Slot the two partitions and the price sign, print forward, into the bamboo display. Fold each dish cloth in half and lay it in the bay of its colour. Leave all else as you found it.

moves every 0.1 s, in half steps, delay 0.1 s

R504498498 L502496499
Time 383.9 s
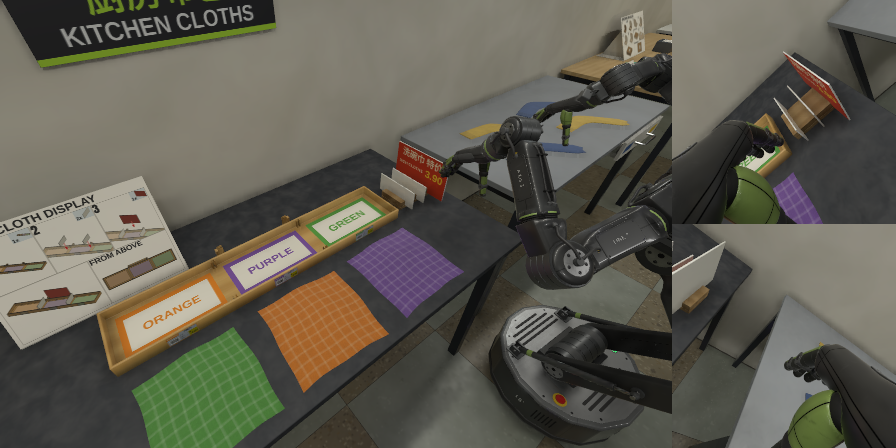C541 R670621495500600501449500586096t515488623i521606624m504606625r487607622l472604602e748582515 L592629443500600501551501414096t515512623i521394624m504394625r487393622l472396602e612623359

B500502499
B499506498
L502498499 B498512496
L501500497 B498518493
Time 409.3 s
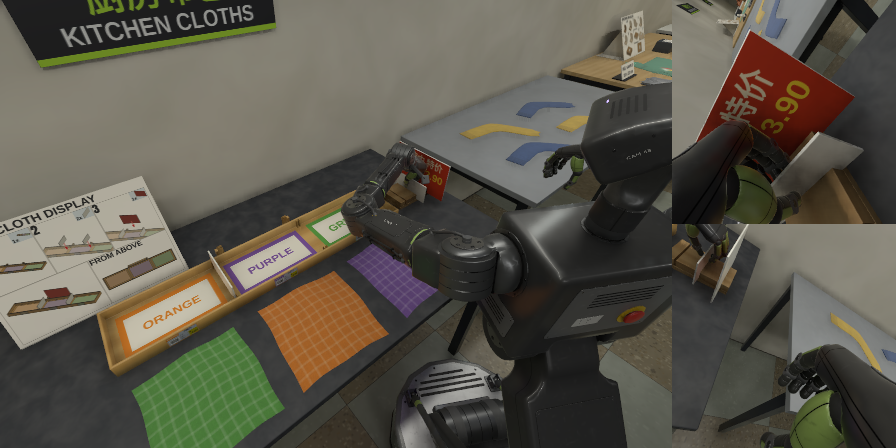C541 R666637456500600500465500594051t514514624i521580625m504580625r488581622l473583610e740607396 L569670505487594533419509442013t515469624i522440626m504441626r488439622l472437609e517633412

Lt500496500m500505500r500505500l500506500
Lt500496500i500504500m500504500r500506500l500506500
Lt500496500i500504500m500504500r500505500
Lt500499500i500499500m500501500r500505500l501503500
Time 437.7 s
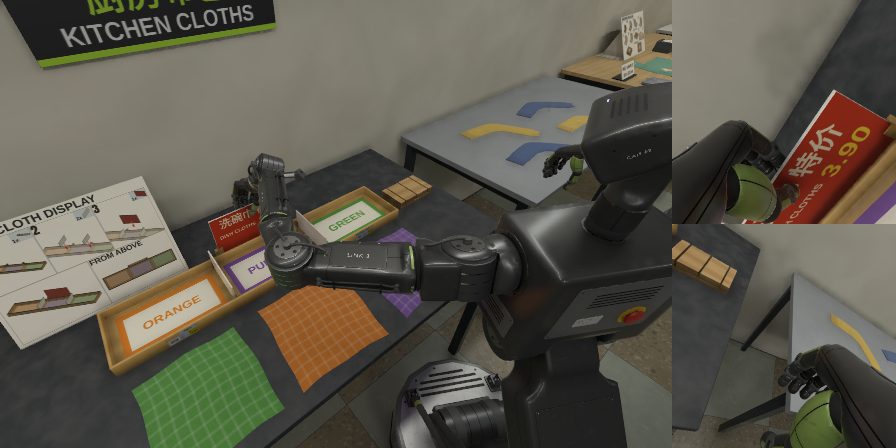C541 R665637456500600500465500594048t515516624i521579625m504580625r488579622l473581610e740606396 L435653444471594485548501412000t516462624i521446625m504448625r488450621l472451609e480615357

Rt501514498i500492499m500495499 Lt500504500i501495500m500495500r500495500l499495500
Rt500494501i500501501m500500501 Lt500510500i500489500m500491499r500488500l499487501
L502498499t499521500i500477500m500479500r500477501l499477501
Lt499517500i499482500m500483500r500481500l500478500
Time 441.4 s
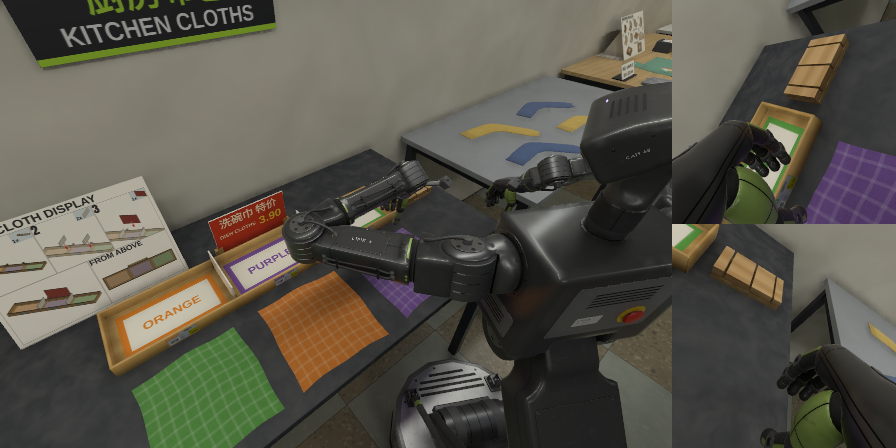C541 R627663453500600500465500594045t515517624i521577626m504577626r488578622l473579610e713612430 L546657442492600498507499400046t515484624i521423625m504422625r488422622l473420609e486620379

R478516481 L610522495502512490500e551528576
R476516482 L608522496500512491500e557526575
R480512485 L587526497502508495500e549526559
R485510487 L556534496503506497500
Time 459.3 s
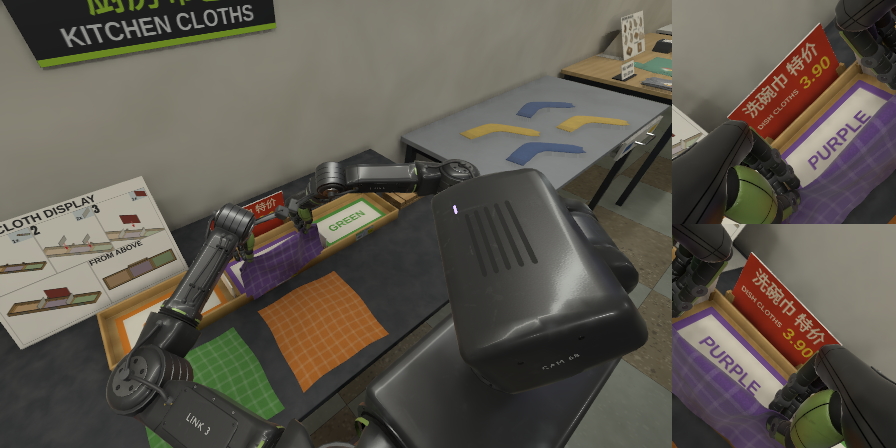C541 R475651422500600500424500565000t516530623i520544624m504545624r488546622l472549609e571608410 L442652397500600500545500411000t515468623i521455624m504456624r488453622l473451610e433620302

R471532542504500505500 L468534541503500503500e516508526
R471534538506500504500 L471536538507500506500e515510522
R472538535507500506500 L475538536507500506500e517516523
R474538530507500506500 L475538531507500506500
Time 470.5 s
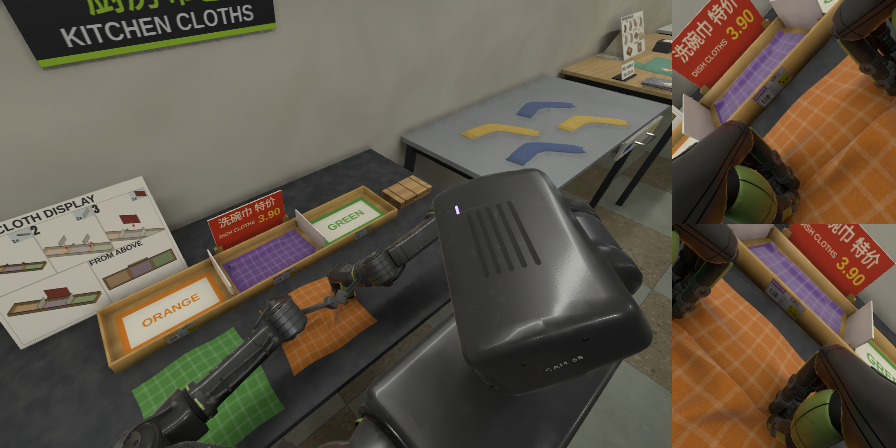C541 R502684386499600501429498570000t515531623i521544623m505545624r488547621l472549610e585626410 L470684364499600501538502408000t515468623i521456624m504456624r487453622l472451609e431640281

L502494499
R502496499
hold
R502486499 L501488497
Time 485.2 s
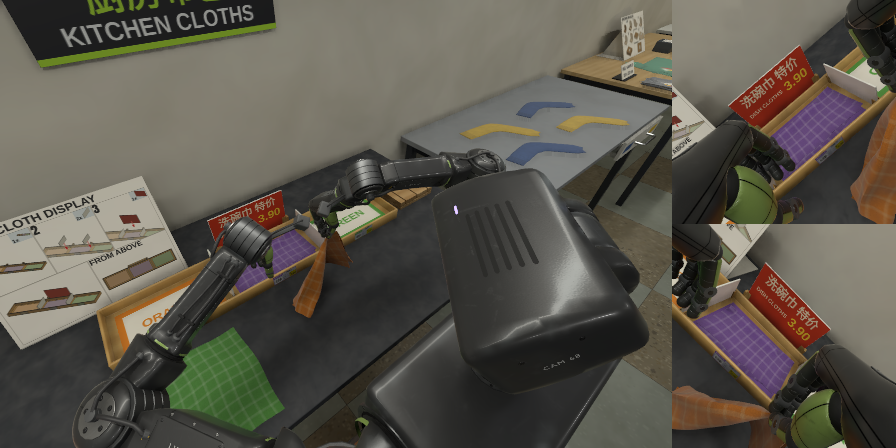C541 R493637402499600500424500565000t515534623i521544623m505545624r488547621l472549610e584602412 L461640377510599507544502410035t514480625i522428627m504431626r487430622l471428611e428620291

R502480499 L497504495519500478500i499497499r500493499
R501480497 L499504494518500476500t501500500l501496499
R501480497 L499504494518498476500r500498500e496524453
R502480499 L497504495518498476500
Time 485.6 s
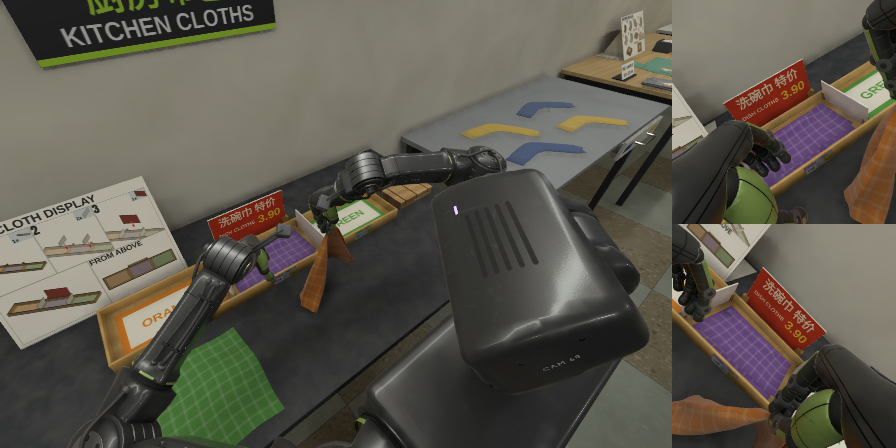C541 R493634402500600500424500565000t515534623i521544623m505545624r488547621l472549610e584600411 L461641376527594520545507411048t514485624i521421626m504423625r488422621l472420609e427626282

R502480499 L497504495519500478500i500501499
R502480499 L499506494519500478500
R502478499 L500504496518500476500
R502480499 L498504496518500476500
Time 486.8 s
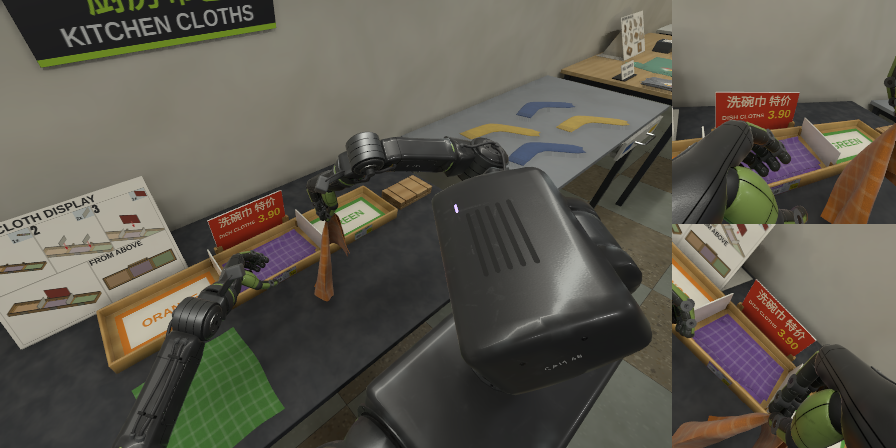C541 R493624402500600500424500565000t515534623i521544623m505545624r488547621l472549610e583595411 L461644376562563548550516415047t515485624i521423625m504422625r488422622l473420609e430640259

L504498498500500500500
hold
L502498499
hold
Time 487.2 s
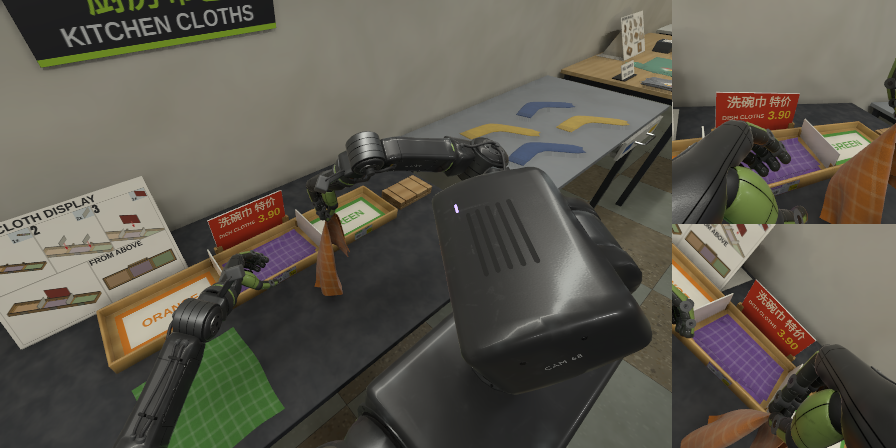C541 R493623402500600500424500565000t515534623i521544623m505545624r488547621l472549610e583595410 L461644376562562548550516415047t515485624i521423625m504422625r488422622l473420609e430640259

hold
R504498498
hold
hold
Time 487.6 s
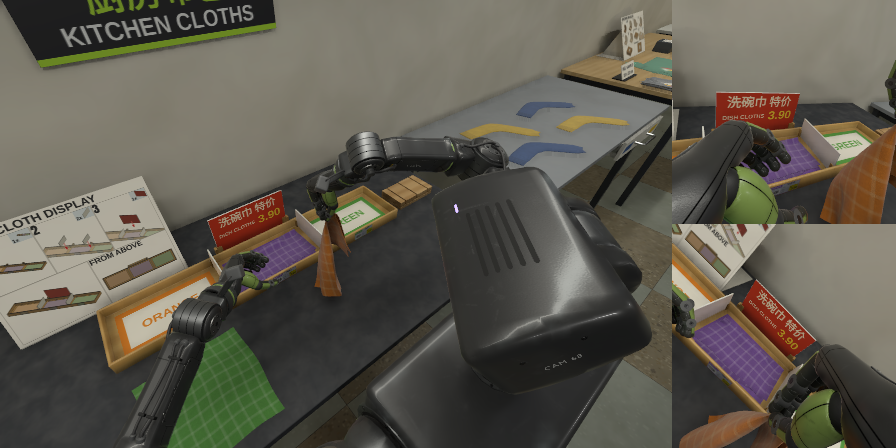C541 R493624402500600500424500565000t515534623i521544623m505545624r488547621l472549610e583595410 L461644376562562548550516415047t515485624i521423625m504422625r488422622l473420609e430640259

R502498499
hold
hold
hold
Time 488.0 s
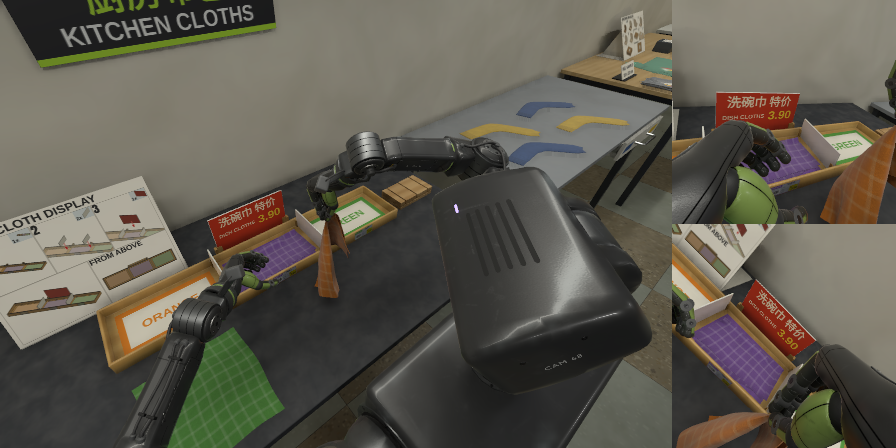C541 R493624402500600500424500565000t515534623i521544623m505545624r488547621l472549610e583595410 L461644376562562548550516415047t515485624i521423625m504422625r488422622l473420609e430640259

hold
hold
hold
hold
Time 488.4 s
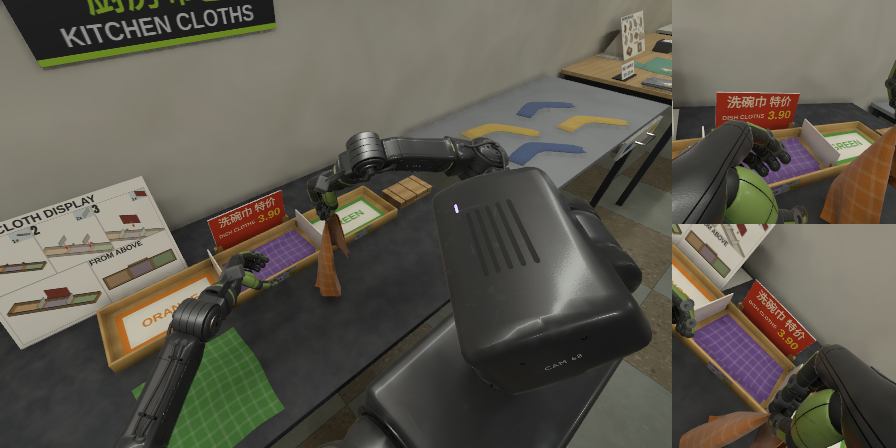C541 R493624402500600500424500565000t515534623i521544623m505545624r488547621l472549610e583595411 L461644376562562548550516415047t515485624i521423625m504422625r488422622l473420609e430640259

hold
hold
hold
hold
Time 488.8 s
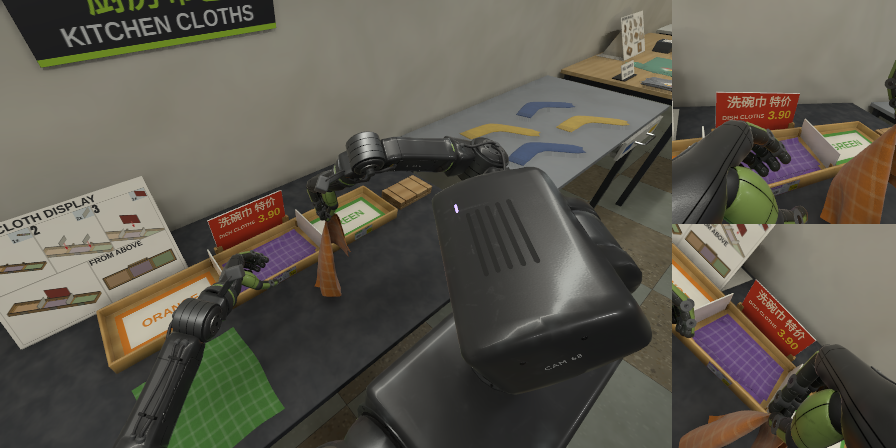C541 R493624402500600500424500565000t515534623i521544623m505545624r488547621l472549610e583595410 L461644376562562548550516415047t515485624i521423625m504422625r488422622l473420609e430640259

hold
L508502498501494497500t500508500i500491500m500491500r500491500l500491500e501516502
L517508499502486495500
L527512496502480490500
L533512496504474489500
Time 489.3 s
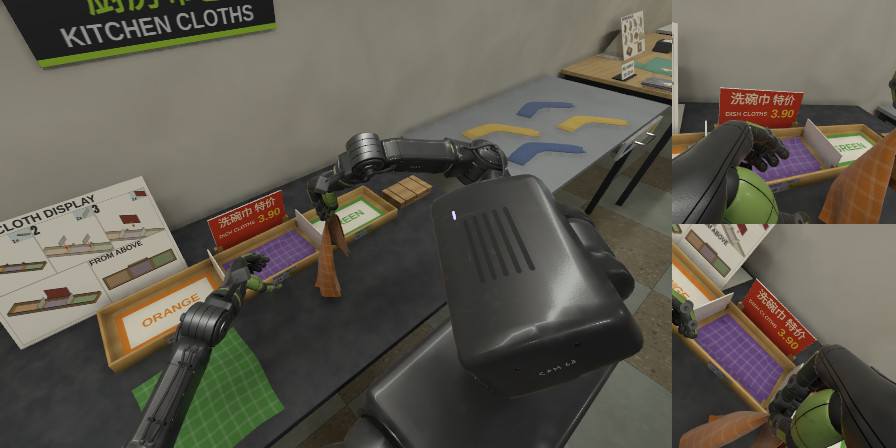C541 R493624402500600500424500565000t515534623i521544623m505545624r488547621l472549610e582596410 L463645376560560553556515419061t515491624i521415625m504415625r488414622l472411609e430643259

L538518496505470487500
L537518498507470486500
L535516499505470487500
L537516498505468487500
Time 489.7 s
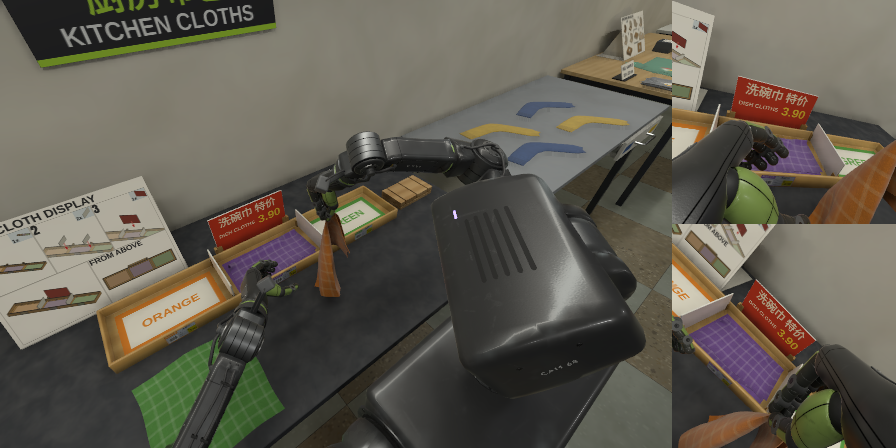C541 R493623402500600500424500565000t515534623i521544623m505545624r488547621l472549610e582596410 L470649376553552567573511433064t515492624i521414625m504414625r488413622l473411609e437655260

L539518498505468487500
L537518498505470487500e562564524
L537518498505470487500
L536518497505470487500
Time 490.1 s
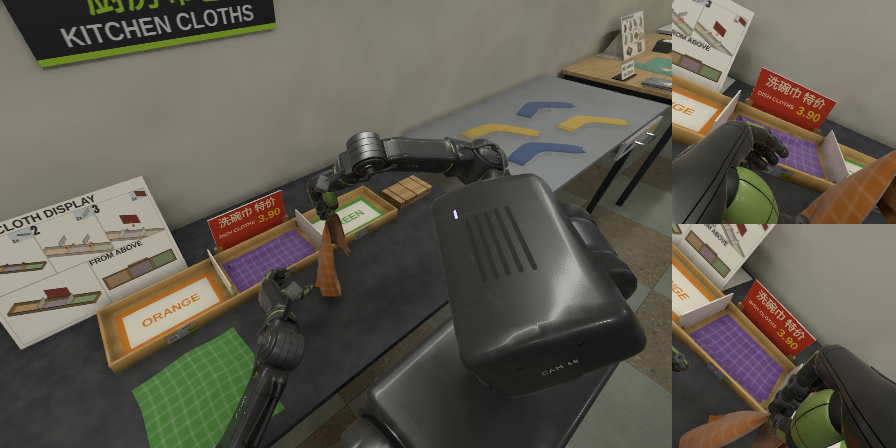C541 R493624402500600500424500565000t515534623i521544623m505545624r488547621l472549610e582596410 L476652376543545578586505450064t515492624i521414625m504414625r488413622l473411609e449670264

L538518496505470487500
L539518498506470489500
L539518499504470489500e585542527
L537518498503470488500e582532526
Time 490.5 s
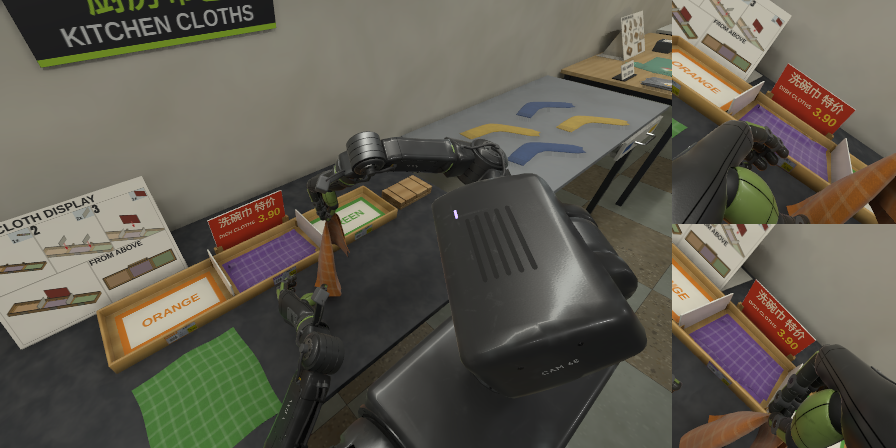C541 R493624402500600500424500565000t515534623i521544623m505545624r488547621l472549610e582596410 L484657376526538589596497473064t515492624i521414625m504414625r488413622l473411609e467682269

L537518498505468487500e585528522
L537516498505470487500
L537516498505470487500
L535516499505472487500
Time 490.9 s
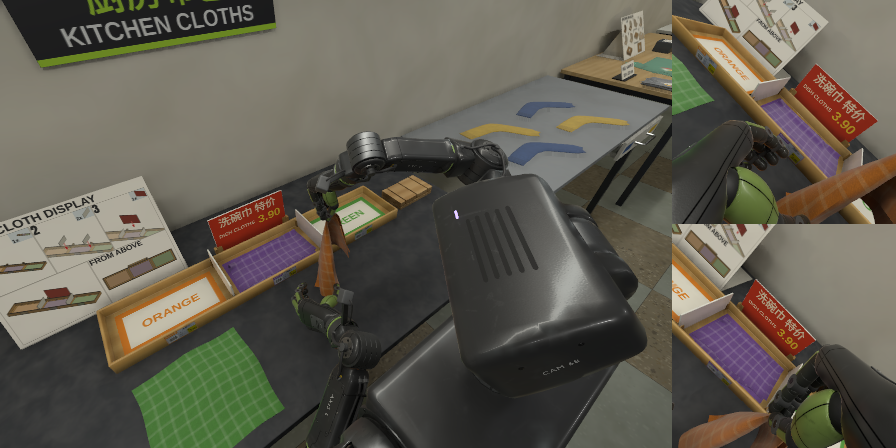C541 R493624402500600500424500565000t515534623i521544623m505545624r488547621l472549610e582596410 L492660376509533594599487495064t515492624i521414625m504414625r488413622l473411609e486688274

L530514499504476489500
L522508499504482494500
hold
L503500497499498498500
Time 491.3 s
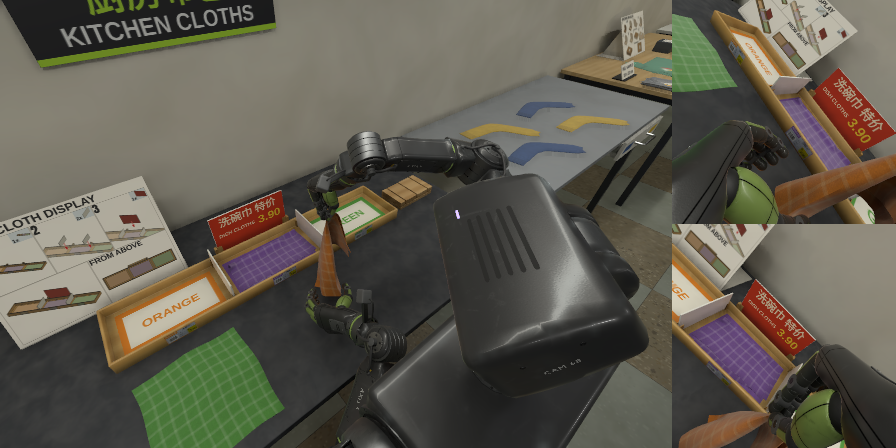C541 R493624402500600500424500565000t515534623i521544623m505545624r488547621l472549610e582596410 L497663376496530595598481510064t515492624i521414625m504414625r488413622l473411609e500690277

hold
L499498498
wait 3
L498496496
hold
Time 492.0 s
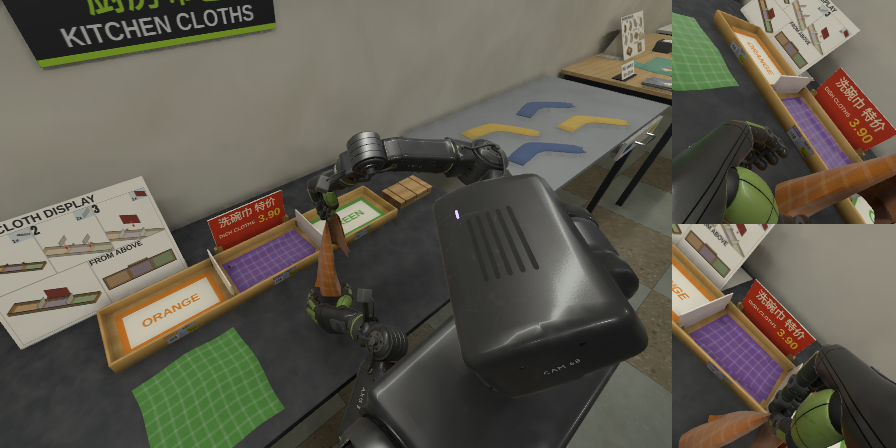C541 R493624402500600500424500565000t515534623i521544623m505545624r488547621l472549610e582596410 L497663376496531595597480511064t515492624i521414625m504414625r488413622l473411609e501690277

hold
hold
L499502512e492498510
L499506527e479494525
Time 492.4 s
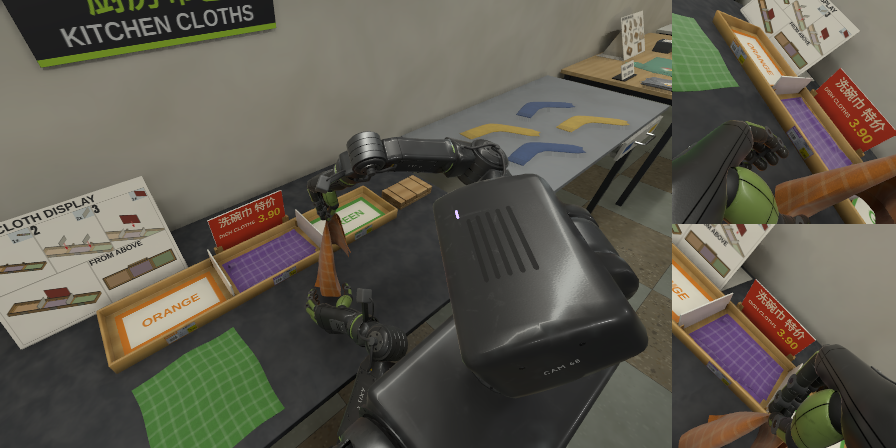C541 R493624402500600500424500565000t515534623i521544623m505545624r488547621l472549610e582596410 L497663376496531595597480511064t515492624i521414625m504414625r488413622l473411609e500690277

L499510536e472492535
L498512538e478492532
L499512536e478490532
L498508529502500499500e472488531
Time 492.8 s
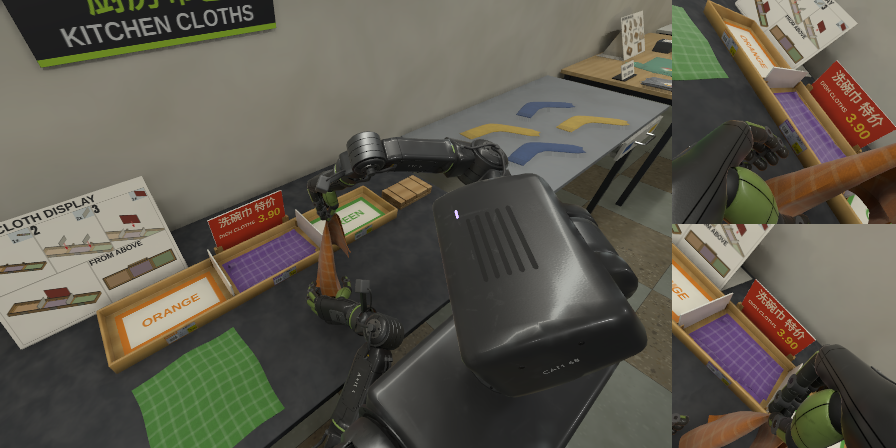C541 R493624402500600500424500565000t515534623i521544623m505545624r488547621l472549610e582596410 L496666385496531595597480511064t515492624i521414625m504414625r488413622l473411609e496688284

L499504516e480492518
hold
hold
hold
hold
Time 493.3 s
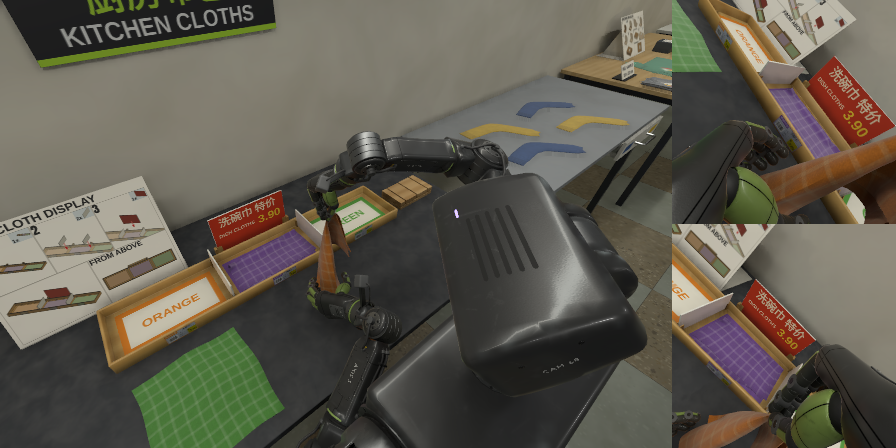C541 R493624402500600500424500565000t515534623i521544623m505545624r488547621l472549610e582596410 L496667388496530595597480511064t515492624i521414625m504414625r488413622l473411609e492686288

hold
Lt500493500i500507500m500505500r500505500l500506500
hold
Lm500505500r500505500l500505500
Lt500496500i500505500m500505500r500505500l500505500
Lt500496500i500505500m500505500r500505500l500505500
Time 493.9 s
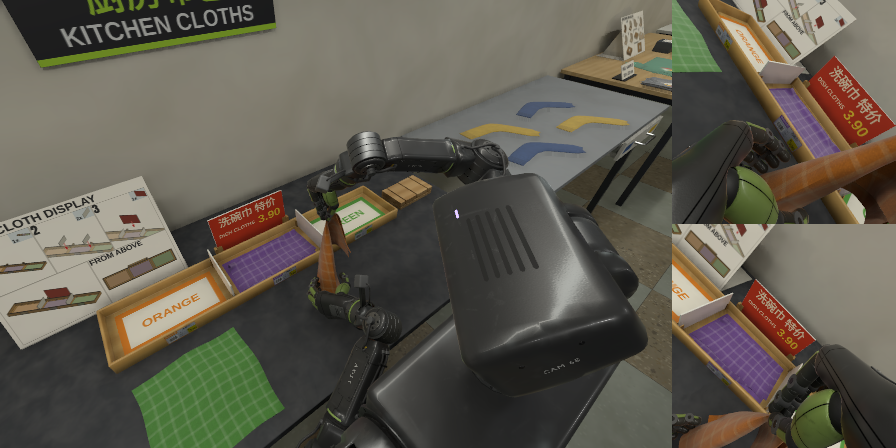C541 R493624402500600500424500565000t515534623i521544623m505545624r488547621l472549610e582596410 L496667388496530595597480511052t515486624i521420625m504418625r488418622l473417609e492686288

Lm500505500r500505500l500505500
Lt500496500i500504500m500505500r500505500l500505500
Lt500496500i500504500m500505500r500505500l500505500
Lt500496500m500505500r500505500l500505500
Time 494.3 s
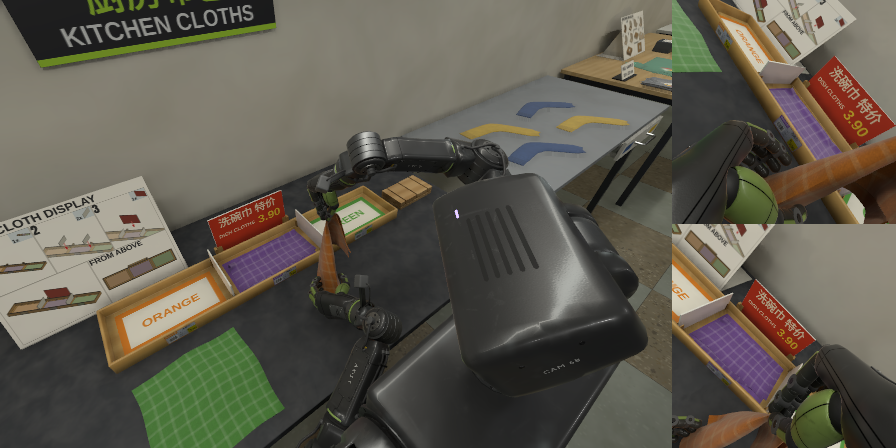C541 R493624402500600500424500565000t515534623i521544623m505545624r488547621l472549610e582596410 L496667388496530595597480511042t515482624i521425625m504425625r488424622l473423609e492686288

Lt500496500i500504500m500505500r500505500l500505500
Lt500496500m500505500r500505500l500505500
Lt500496500i500504500m500505500r500505500l500505500
Lt500496500i500503500m500505500r500505500l500505500
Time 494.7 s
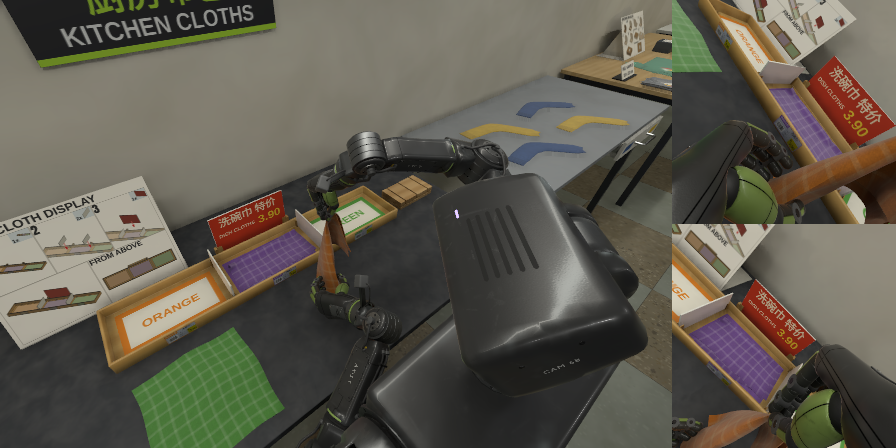C541 R493624402500600500424500565000t515534623i521544623m505545624r488547621l472549610e582596410 L496667388496530595597480511031t515477624i521430625m504431625r488430622l473430609e492686288

Lt500496500i500503500m500505500r500505500l500505500
Lt500496500i500503500m500505500r500505500l500505500
Lt500495500i500503500m500505500r500505500l500505500
Lt500495500i500503500m500505500r500505500l500505500
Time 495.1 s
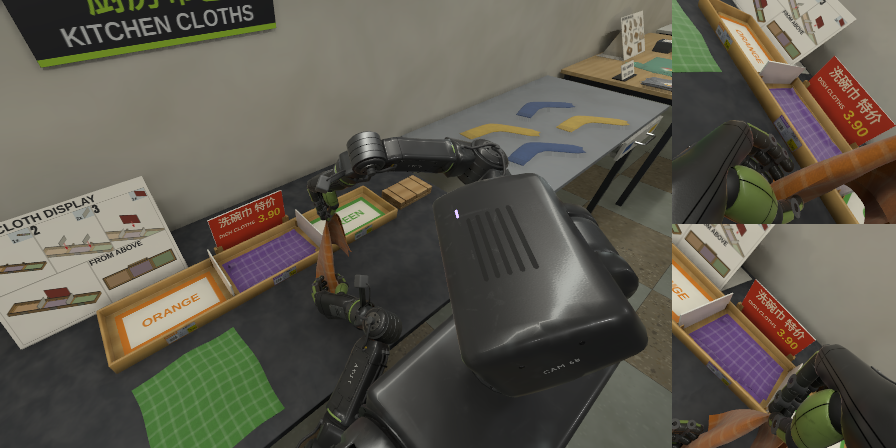C541 R493624402500600500424500565000t515534623i521544623m505545624r488547621l472549610e582596410 L496667388496530595597480511022t515473624i521434625m504437625r488437622l473436609e492686288

Lt500495500i500503500m500505500r500505500l500505500
Lt500495500i500503500m500505500r500505500l500505500
Lt500495500i500504500m500505500r500505500l500505500
Lt500495500i500498500m500505500r500505500l500505500
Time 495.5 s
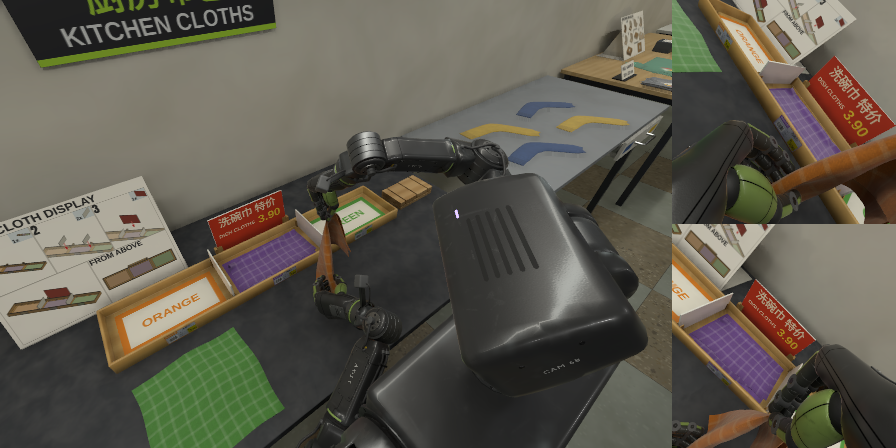C541 R493624402500600500424500565000t515534623i521544623m505545624r488547621l472549610e582596410 L496667388496530595597480511011t515467624i521438625m504444625r488443622l473443609e492686288

Lt500495500m500505500r500505500l500505500
Lt500495500m500505500r500505500l500505500
Lt500495500m500505500r500505500l500504500
Lt500494500i500499501
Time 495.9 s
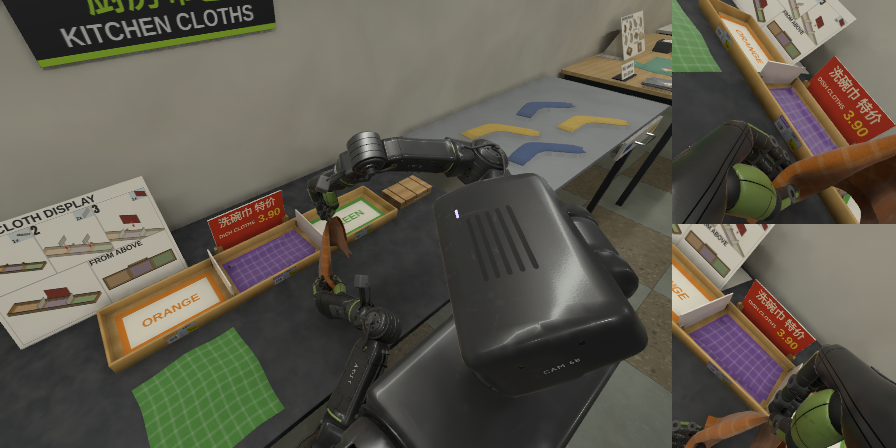C541 R493624402500600500424500565000t515534623i521544623m505544624r488547621l472549610e582596410 L496667388496530595597480511003t515461625i521436625m504450626r488449622l473449609e492686288

Lt500493499
Li500499500
Ri500500499m500503500r500504500l500504500 Lt500494498i500503499m501505498r500498500l500497500
Lt500489496i499506498m501506497
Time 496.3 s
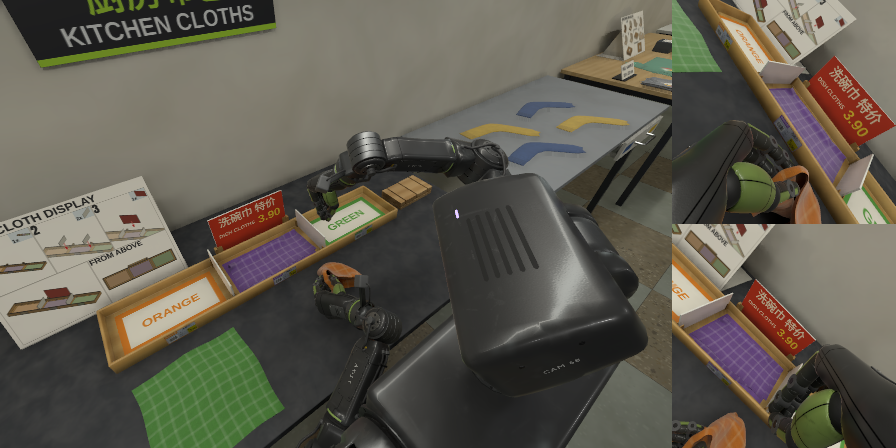C541 R493624402500600500424500565000t515534623i521544623m505544624r488547621l472549610e582596410 L496667388496530595597480511001t516458625i521435626m504450627r488453622l473451609e492686288

Lt500485494i499508498m501507496
Rt500496501i500502501m499503501l500501500
Rt500500502i500504502m499503501 Lt499488495i500504499
Rt500501502
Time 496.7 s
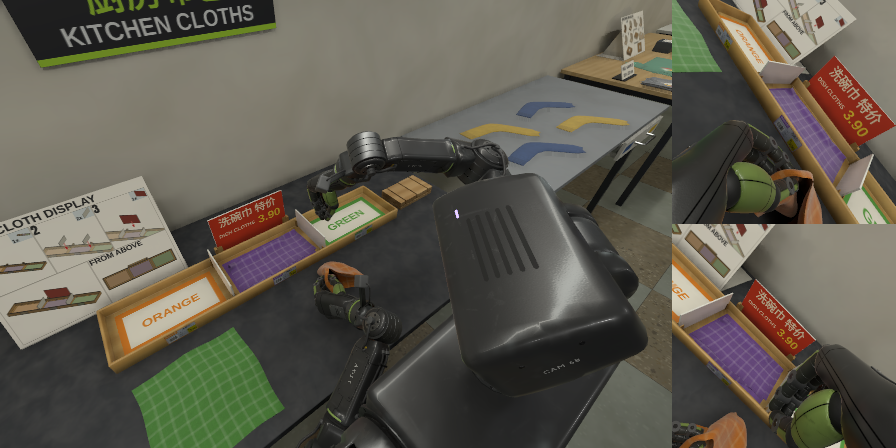C541 R493624402500600500424500565000t515535622i521547624m505548624r488551621l472553610e582596410 L496667388496530595597480511000t517455624i521439625m504450627r488451622l473448609e492686288

Rt500504501
Rt500505500
Rt500506500
Rt500505500
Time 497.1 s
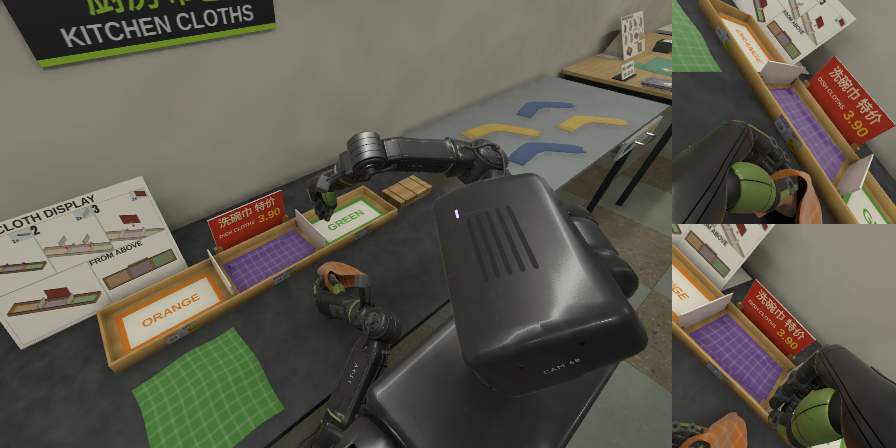C541 R493624402500600500424500565000t515537624i521550626m504550625r488551621l472553609e582596410 L496667388496530595597480511000t518454624i521439625m504450627r488451622l473448609e492686288

Rt500501499i500499499
Rt500502499i500498499
R503498497498502501500t500494500i500506501m500509502r499509502l498508502 L495496494501504502500
R506498499497502503500t500479501i501518502m500521502r499519502l498518503 L490492489500510504500
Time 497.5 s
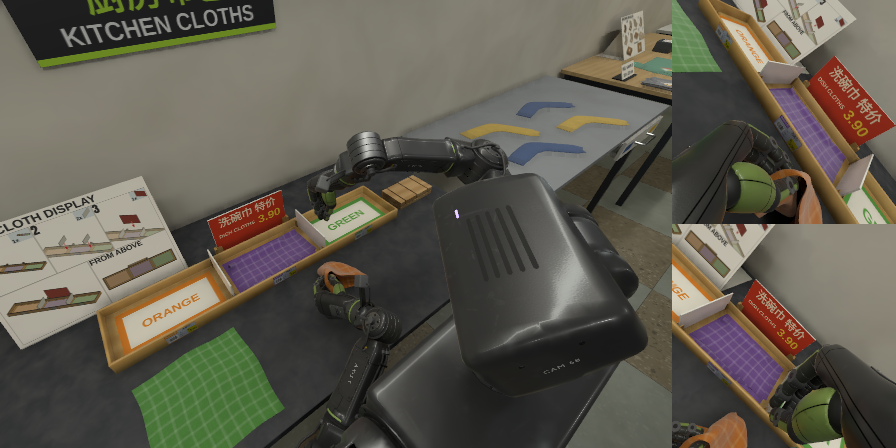C541 R493624402500600500424500565000t515540624i521551625m504550625r488551621l472553609e582596410 L496667388496530595597480511000t518454624i521439625m504450627r488451622l473448609e492686288

R511500499494504507500t500469500i500533500m500531500r500529500l499526501 L483488482501518506500
R513500500492506510500t500474500i500526499m500523499l502526498 L478486477501526511500
R516502501490506511500i499518498m500517499r501512499l502517497 L472486473501530513500
R519502502491508513500r500509499l502509498 L471484471501530513500e416482448
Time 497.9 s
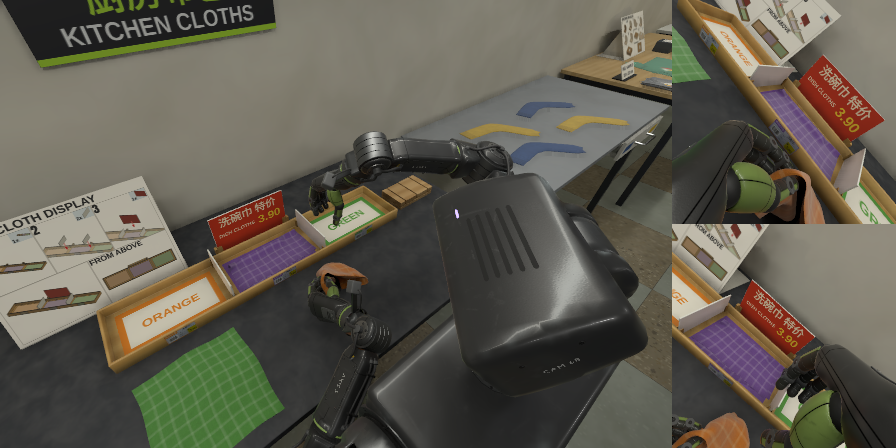C541 R495624403494600496426499568052t515512625i521580626m504579626r487578623l471580611e586598411 L493665385506530595599485498000t518454624i521439625m504450627r488451622l473448609e484686282

R519502502491508513500 L470482470501532513500e412474448
R519502502489506514500 L471482471501532513500e413466446
R519504502488506512500 L473484471501532511500e417458444
R519502502488508512500 L473482471501532513500e418448443
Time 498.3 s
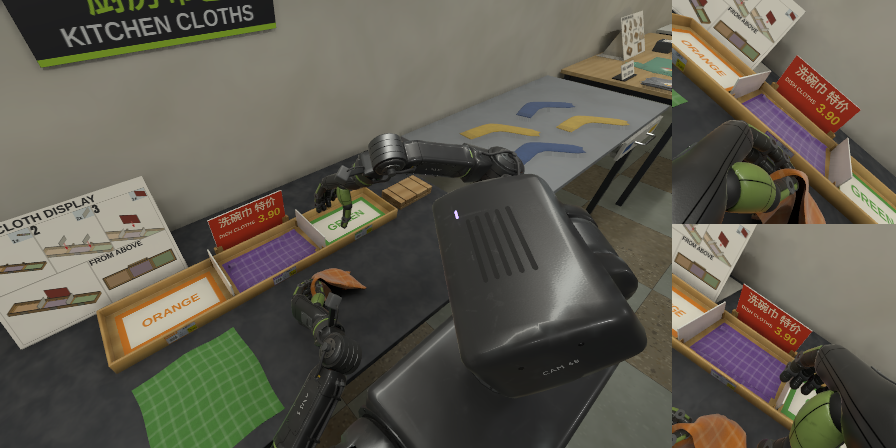C541 R498625403485598490430497571065t515507625i521587625m504587626r487587622l473589609e595602411 L488663380523531592597493478000t518454624i521439625m504450627r488451622l473448609e466681270

R519502502489508514500 L471482471501532513500e420440442
R521502501491506513500 L472482473501532513500e426432444
R521502503491508513500 L472482473501532513500e430424444
R520502504489508514500 L474482472501532513500
